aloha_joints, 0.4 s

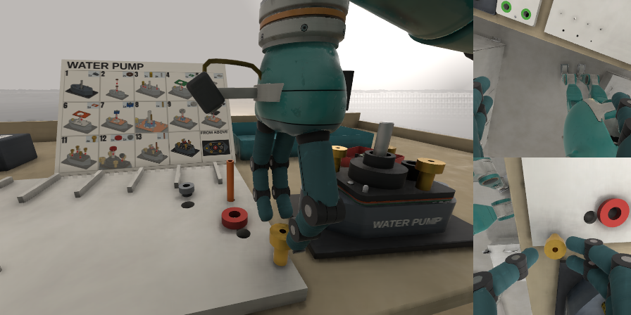R joints 73 63 -53 136 90 -98 104, 313 -166 71, -1 0 -100, 96 -29 -1, 29, tips 0 -24 145, 12 23 147, -12 23 147. L joints 138 85 -83 101 -51 114 -37, 344 275 398, 0 0 -100, 0 -100 0, 126, tips 0 75 145, 12 -74 147, -12 -74 147. Torso joints 473. Base. Head -29 18. Camera 190 -45 189, 83 -45 -31, -48 -88 0
[2.406, 1.476, -1.442, 1.756, -0.889, 1.995, -0.644, 1.00, 0.000, 0.075, 0.145, 0.012, -0.074, 0.147, -0.012, -0.074, 0.147, 1.276, 1.095, -0.933, 2.368, 1.565, -1.706, 1.811, 0.23, 0.000, -0.024, 0.145, 0.012, 0.023, 0.147, -0.012, 0.023, 0.147, 0.473, 0.000, 0.000, 0.000, -0.499, 0.319]

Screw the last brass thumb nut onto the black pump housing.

[2.406, 1.476, -1.442, 1.756, -0.889, 1.995, -0.644, 1.00, 0.000, 0.075, 0.145, 0.012, -0.074, 0.147, -0.012, -0.074, 0.147, 1.253, 1.088, -0.952, 2.368, 1.526, -1.694, 1.809, 0.23, 0.000, -0.023, 0.145, 0.012, 0.023, 0.147, -0.012, 0.023, 0.147, 0.473, 0.000, 0.000, 0.000, -0.496, 0.317]
